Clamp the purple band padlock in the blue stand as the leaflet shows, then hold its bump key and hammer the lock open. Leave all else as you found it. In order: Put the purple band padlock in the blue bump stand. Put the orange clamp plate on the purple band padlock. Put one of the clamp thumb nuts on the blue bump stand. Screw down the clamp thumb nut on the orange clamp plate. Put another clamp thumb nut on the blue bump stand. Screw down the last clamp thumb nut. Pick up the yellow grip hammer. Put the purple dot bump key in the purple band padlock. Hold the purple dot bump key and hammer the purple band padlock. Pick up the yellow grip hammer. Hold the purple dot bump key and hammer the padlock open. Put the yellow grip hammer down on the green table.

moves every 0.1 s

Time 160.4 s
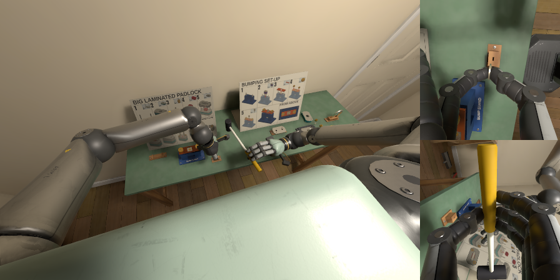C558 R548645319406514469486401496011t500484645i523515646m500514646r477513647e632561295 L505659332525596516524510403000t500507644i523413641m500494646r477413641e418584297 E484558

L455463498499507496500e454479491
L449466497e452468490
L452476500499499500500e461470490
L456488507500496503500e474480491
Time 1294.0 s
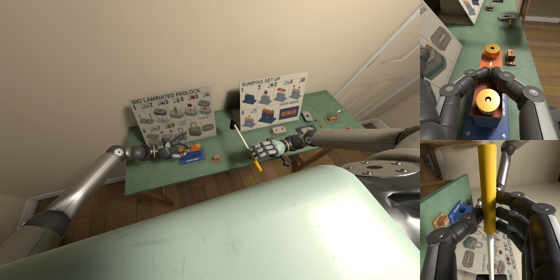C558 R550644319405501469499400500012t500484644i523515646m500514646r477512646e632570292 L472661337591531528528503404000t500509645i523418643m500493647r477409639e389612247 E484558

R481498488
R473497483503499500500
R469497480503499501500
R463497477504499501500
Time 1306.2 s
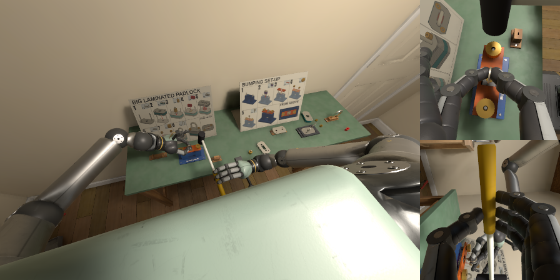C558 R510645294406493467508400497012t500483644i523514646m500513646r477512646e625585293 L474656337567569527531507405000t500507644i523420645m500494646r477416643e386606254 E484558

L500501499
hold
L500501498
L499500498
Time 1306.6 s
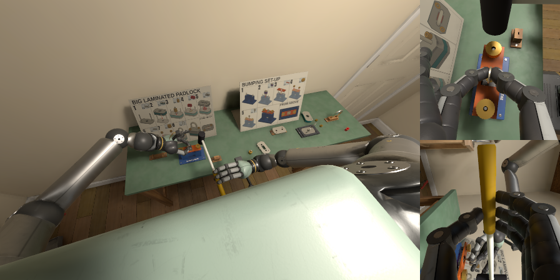C558 R510645294406493467508400497012t500483644i523514646m500513646r477512646e625585293 L474657337567569527531507405000t500507644i523420645m500494646r477416643e386606254 E484558

hold
hold
L500500499
L500501499
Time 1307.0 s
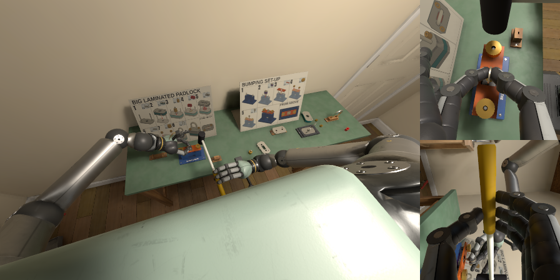C558 R510645294406493467508400497012t500483644i523514646m500513646r477512646e625585293 L474657337567569528531507405000t500507644i523420645m500494646r477416643e386606254 E484558

hold
L499501498
hold
hold
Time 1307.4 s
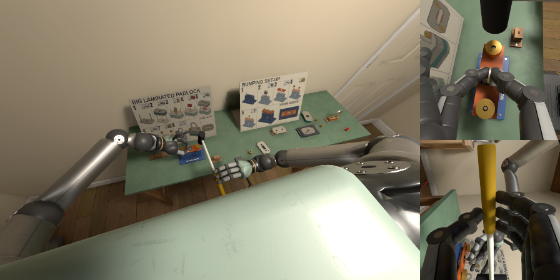C558 R510645294406493467508400497012t500483644i523514646m500513646r477512646e625585293 L474658337567569528531507405000t500507644i523420645m500494646r477416643e386606254 E484558

L500501499
L500502499
hold
hold
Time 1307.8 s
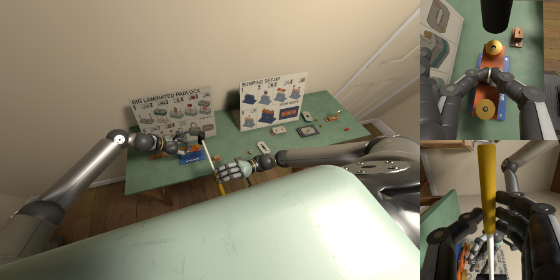C558 R510645294406493467508400497012t500483644i523514646m500513646r477512646e625585293 L474658338567569528531507405000t500507644i523420645m500494646r477416643e387606254 E484558

L499501498
hold
hold
L500501498
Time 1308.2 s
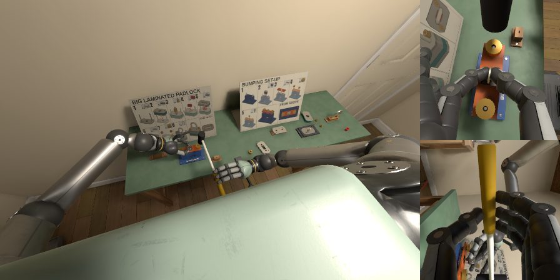C558 R510645294406493467508400497012t500483644i523514646m500513646r477512646e625585293 L474658337567569528531507405000t500507644i523420645m500494646r477416643e387606254 E484558

L500502498
hold
hold
hold
L500501499
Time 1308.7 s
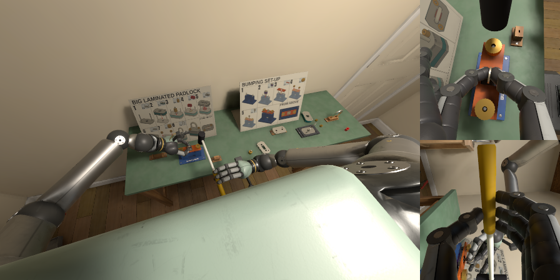C558 R510645294406493467508400497012t500483644i523514646m500513646r477512646e625585293 L474659337567569528531507405000t500507644i523420645m500494646r477416643e387606254 E484558

L499502499
hold
L499501498
hold
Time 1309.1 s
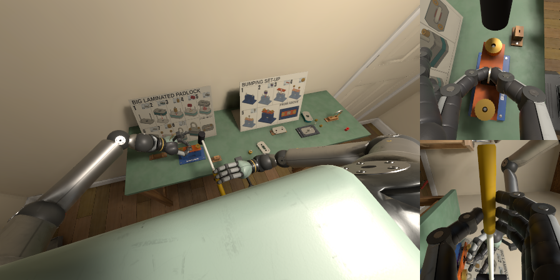C558 R510645294406493467508400497012t500483644i523514646m500513646r477512646e625585293 L474659337567569528531507405000t500507644i523420645m500494646r477416643e387606254 E484558

hold
L499502499
L499503498
L499503498
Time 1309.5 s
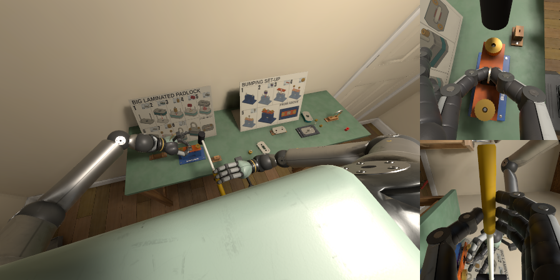C558 R510645294406493467508400497012t500483644i523514646m500513646r477512646e625585293 L474659338567569528531507405000t500507644i523420645m500494646r477416643e387607254 E484558

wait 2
L499503498
L499504498
L499504498
hold
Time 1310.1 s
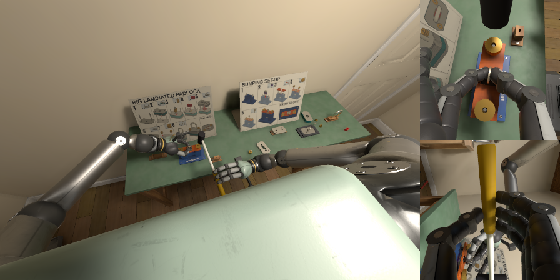C558 R510645294406493467508400497012t500483644i523514646m500513646r477512646e625585294 L474660338567568528531507405000t500507644i523420645m500494646r477416643e387607254 E484558

hold
L499504498
L499505498
L499505498
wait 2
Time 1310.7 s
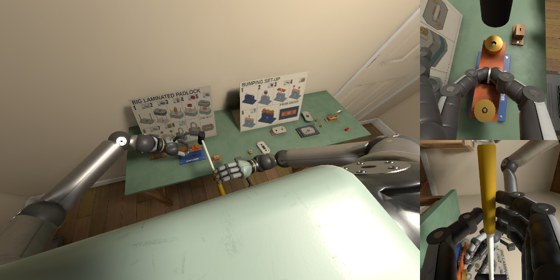C558 R509645294406493467508400497012t500483644i523514646m500513646r477512646e625585293 L474661338567569528531507405000t500507644i523420645m500494646r477416643e387607254 E484558

hold
L499503498
L499504498
hold
L499504498
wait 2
L499505498
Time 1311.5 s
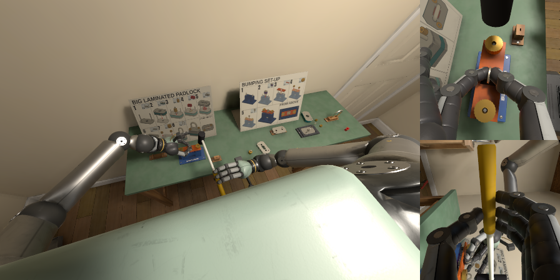C558 R510645294406493467508400497012t500483644i523514646m500513646r477512646e625585294 L474661338568568528531507405000t500507644i523420645m500494646r477416643e387607254 E484558

L499506498
hold
hold
L499502498
L499499498
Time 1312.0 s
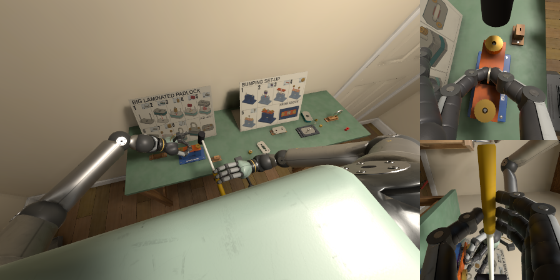C558 R509645294406493467508400497012t500483644i523514646m500513646r477512646e625585294 L474661338567569527531507405000t500507644i523420645m500494646r477416643e387607254 E484558

hold
L499499498
hold
hold
L499499498t500485492m500526485r500496497
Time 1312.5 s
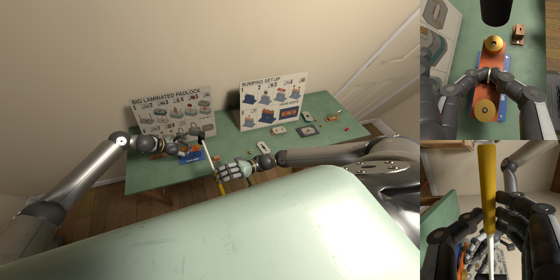C558 R510645294406493467508400497012t500483644i523514646m500513646r477512646e625585293 L474661337567569527531507405000t500507644i523420645m500494646r477416643e387607254 E484558

Lt500495498m500509496r500498499
Lt500501500m500500501r500499500
Lm500499500
Lt500501500
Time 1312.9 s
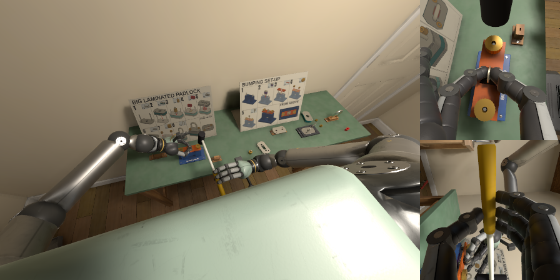C558 R510645294406493467508400497012t500483644i523514646m500513646r477512646e625585293 L474661337567569527531507405000t500508644i523420645m500491648r477416643e387607254 E484558

Lt500502500m500500499
Lt500505500i500496498m500498499r500497498
Lt500509501i500490494m500494499r500492495
Lt500511501i500488492m500494499r500489493
Lt500512502i500488492m500496500r500491493
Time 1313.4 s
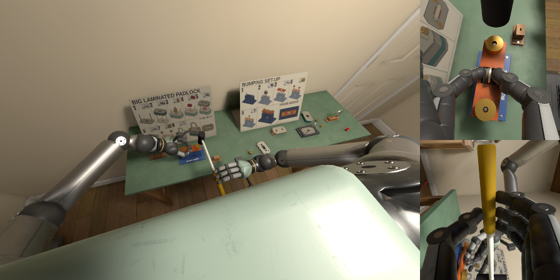C558 R510645294406493467508400497012t500483644i523514646m500513646r477512646e625585293 L474660338567569528532507405007t500512643i523410639m500486646r477408638e387607254 E484558

Lt500512502i500488491
Lt500512503i500490492r500496497
Lt500512503r500489491
Lt500512504i500496497
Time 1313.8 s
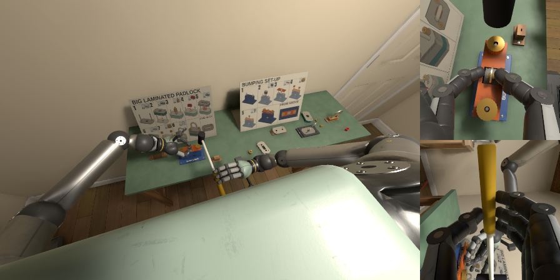C558 R510645294406493467508400497012t500483644i523514646m500513646r477512646e625585293 L474660338567569528532507405013t500516643i523399630m500485647r477402633e387607254 E484558

Lt500512504r500493494
hold
Lt500500501
L500500499500500499500t500495499
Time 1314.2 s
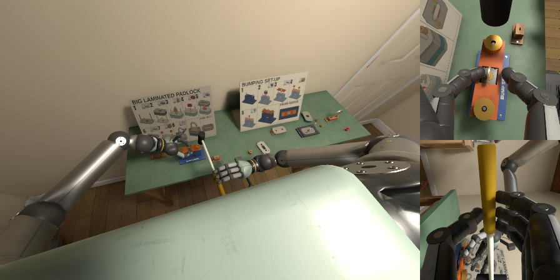C558 R510645294406493467508400497012t500483644i523514646m500513646r477512646e625585293 L474661337567569527531507405020t500524646i523397629m500486646r477398629e387607254 E484558

L500500499502500493500t500492499
L499500499504500485500t500493497i500501501m500507497r500501500
L498500498505500481500t500489496i500504503m500515494r500504503
L497501499505500480500t500488495i500507506m500517493r500506505
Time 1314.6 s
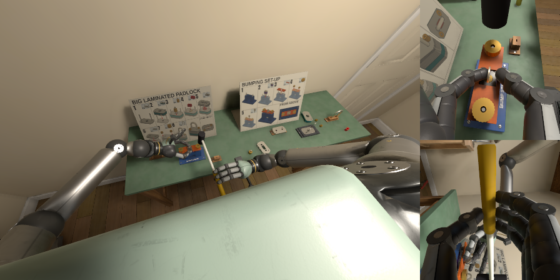C558 R510645294406493467508400497012t500483644i523514646m500513646r477512646e625585293 L474661337580551530532505406006t500516644i523400632m500492644r477400631e387610248 E484558

L497502499505500479500t500492497i500506505m500511496r500506505
L498501499505500481500t500500501i500496497m500493502r500496497
L500501498504500489500m500491503
L500500498m500489504
